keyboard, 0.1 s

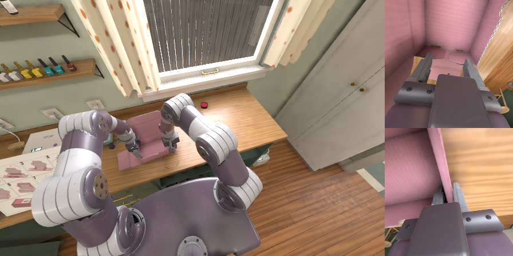R -124 788 412, 4 100 1, 92 -4 38, 22. L -331 737 368, 0 100 1, 37 1 -93, 71. Base. Camera 813, 0 81 58, 100 0 0

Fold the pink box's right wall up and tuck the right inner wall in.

R> d1 x5
